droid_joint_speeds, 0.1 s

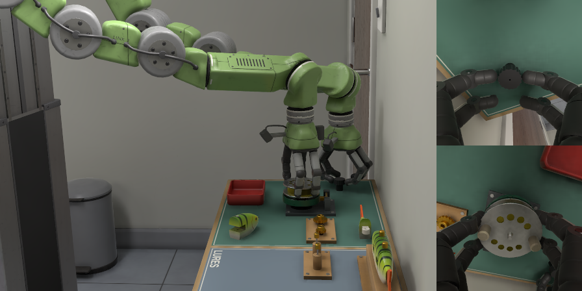R joints -35 49 12 23 31 -100 -58, 567 144 837, 0 0 -100, -57 82 0, 58, tips 19 -36 146, 18 38 147, -18 39 147, -18 -37 146. L joints 11 28 31 25 27 -99 10, 619 314 795, 2 6 -100, -99 17 -1, 28, tips 18 22 131, 18 -22 130, -18 -21 130, -18 22 130. Torso joints 734. Base. Camera 1024 -1315 1359, -40 88 -27, 92 40 -4

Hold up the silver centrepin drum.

[0.00, -0.23, 0.41, 0.08, 0.17, -0.36, 0.17, 0.66, 0.000, 0.000, 0.000, 0.000, 0.000, 0.000, 0.000, 0.000, 0.000, 0.000, 0.000, 0.000, 0.00, -0.01, 0.01, 0.01, 0.00, -0.01, 0.00, 0.78, 0.000, 0.000, 0.000, 0.000, 0.000, 0.000, 0.000, 0.000, 0.000, 0.000, 0.000, 0.000, 0.000, 0.000, 0.000, 0.00]
